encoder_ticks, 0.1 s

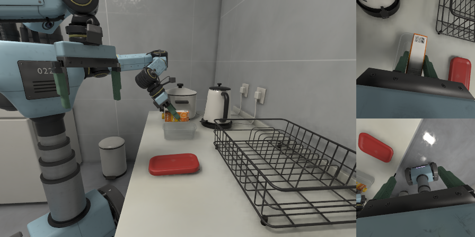R joints 107 8 -90 73 -74 98 -114, 476 1 258, 0 0 -100, 0 -100 0, 110. L joints 111 69 -123 132 49 -88 -68, 415 384 119, 46 44 -77, 70 -72 1, 36. Torso joints 225. Camera 887 -176 345, -60 73 -31, 77 64 2
3268,2140,1028,2874,1201,3159,746,110,3314,2830,645,3548,2605,1051,1271,36,225

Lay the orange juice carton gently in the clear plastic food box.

3268,2139,1028,2874,1200,3159,747,110,3308,2847,639,3540,2590,1067,1256,32,225
